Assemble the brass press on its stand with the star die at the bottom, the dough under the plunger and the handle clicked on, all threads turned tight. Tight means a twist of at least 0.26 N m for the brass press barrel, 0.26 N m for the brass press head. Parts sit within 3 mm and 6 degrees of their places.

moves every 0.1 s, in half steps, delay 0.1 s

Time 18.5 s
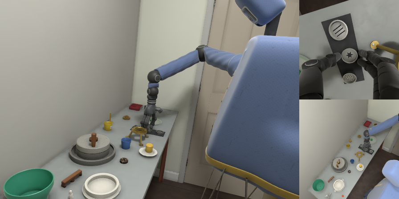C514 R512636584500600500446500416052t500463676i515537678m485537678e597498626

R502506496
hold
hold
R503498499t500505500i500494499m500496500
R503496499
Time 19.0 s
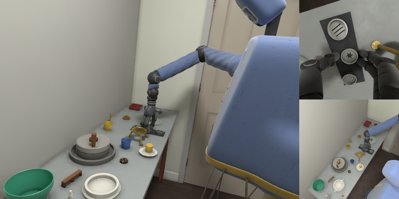C514 R512636584500600500446500416056t500460676i515539678m485537678e597499627

hold
R502496496t500505500i500496500m500495500
Rt500505500i500496500m500495500
Ri500496500
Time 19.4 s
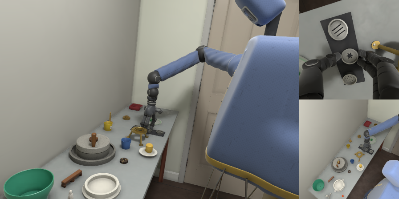C514 R512636584500600500446500416047t500465676i515534678m485534678e597499627

Rt500501500i500500501m500499500
Rt500504499i500498500m500497500
Rt500508498i500495499m500495499
Rt500509497i500493498m500493498
hold
Rt500509498i500493498m500492498
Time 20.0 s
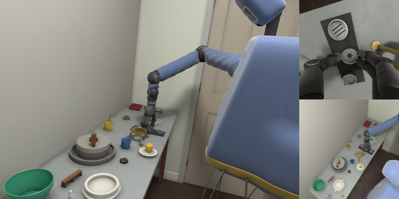C514 R512636584500600500446500416043t500467676i515532678m485532678e597499627

hold
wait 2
R501496498
hold
R501494498
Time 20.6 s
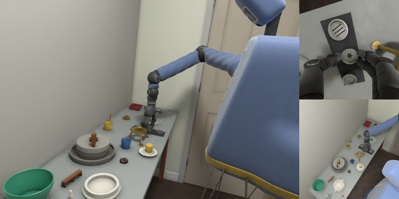C514 R513636584500600500446500416042t500467676i515532678m485532678e597499627

R501492498
R499486497e504492502
R500480496e501486498
R500464494
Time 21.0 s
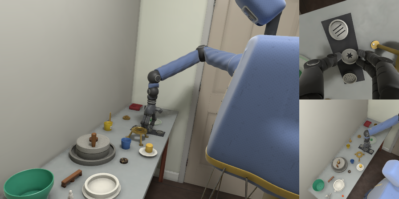C514 R512634584500600500446500416042t500467676i515532678m485532678e597497626

R499448491
R491430481
R486424466
R476426449e473462487
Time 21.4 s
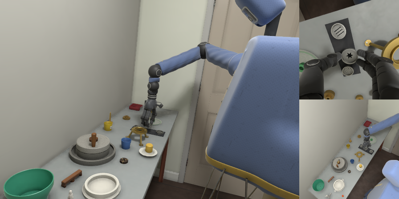C514 R511621580500600500446500416042t500467676i515532678m485532678e598490625

R472438432e456462481
R465456418e438472476
R462472410e432484476
R464482411e429492472
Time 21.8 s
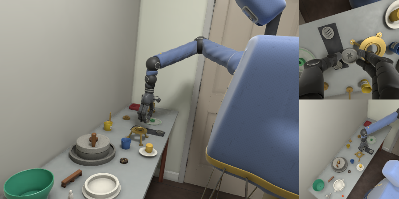C514 R504611564500600501446500416042t500467676i515532678m485532678e585484620

R466492421e435498475
R474506437e446508479
R483516454e459514485
R491520475
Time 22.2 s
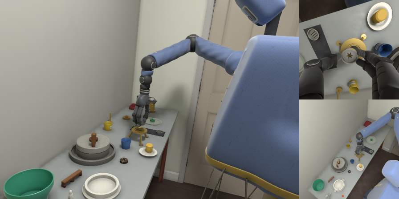C514 R498612550500600501446501416042t500467676i515532678m485532678e572484615

R496518488
R500510496
hold
hold
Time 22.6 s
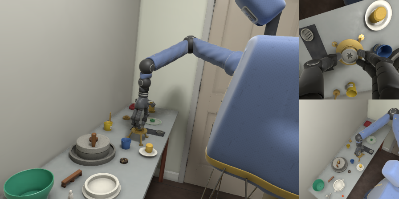C514 R497615549500600500446500416042t500467676i515532678m485532678e570486614

hold
R502502496
R502508496
R499512497
R499512497
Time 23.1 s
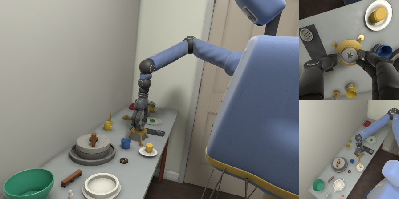C514 R497617549500600500446500416042t500467676i515532678m485532678e569487614

R502510496
R502506496
hold
hold
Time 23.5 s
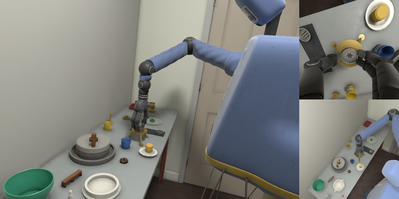C514 R497618549500600500446500416042t500467677i515531677m485532678e569488615

Rt500507498i500496500m500495499
R503504499500498500500t500502500i500498500m500498500
Rt500499500i500501500m500501500
R503502499503498499500t500498500i500502500m500502500
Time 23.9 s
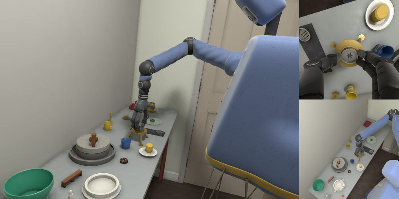C514 R497618549499600499447499415043t500466677i515532677m485532678e570488615

R502502496503498499500t500497500i500503501m500504500
Rt500496500i500504501m500505500
R502494494t500495500i500509502m500505500
R506486492i500511502m500504500
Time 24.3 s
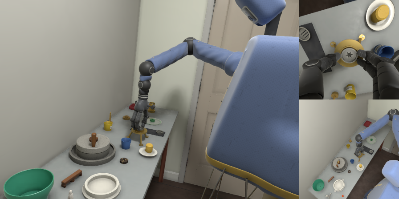C514 R497618549500600499447499415049t500462677i515532676m485536678e570488615

R510476476i500507501
R518470458i500501500e489478489
R526478437t500499500
R534486419
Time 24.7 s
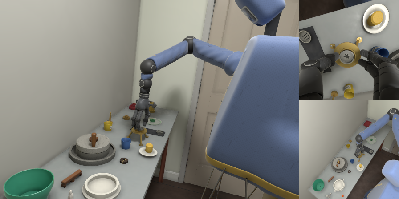C514 R499615545500600500447500415058t500460677i515541678m485539678e569485614

R539494408
R539498406e451502471
R539506408e448506469
R536512413e448514469
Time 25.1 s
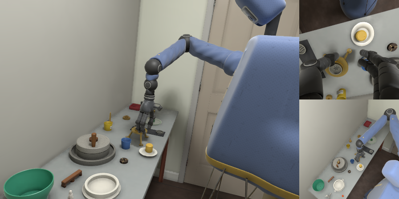C514 R506613527499600501447500415058t500459677i515540678m485539678e560484608

R530524433e457526478
R519530456498502499500e469530485
R510528476
R505518489
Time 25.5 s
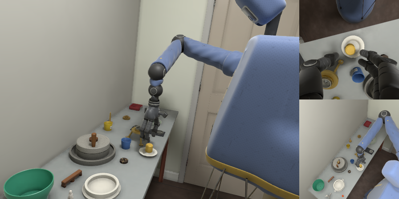C514 R512618512500600500447500415058t500459677i515540678m485539678e549488602

R502508496
hold
hold
R502498496
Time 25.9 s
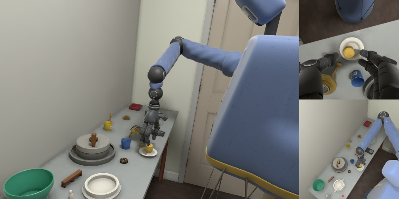C514 R513621511500600500447500415058t500459677i515540678m485539678e548490602

hold
hold
R501498498
R503500499
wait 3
R501502498
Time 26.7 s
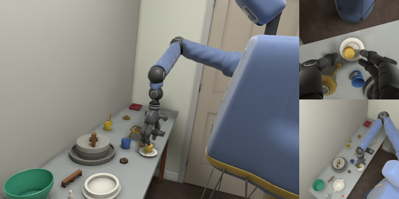C514 R513622512500600500447500415058t500459677i515540678m485539678e548490602

R500510500
R499522502
R500530500
R501530498
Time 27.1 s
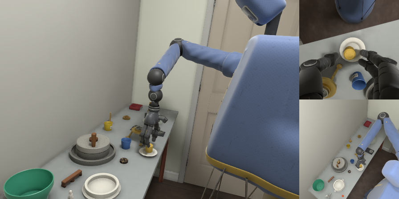C514 R513625512500600500447500415058t500459677i515540678m485539678e548493602

R501524498
R501518498
R502512496
hold
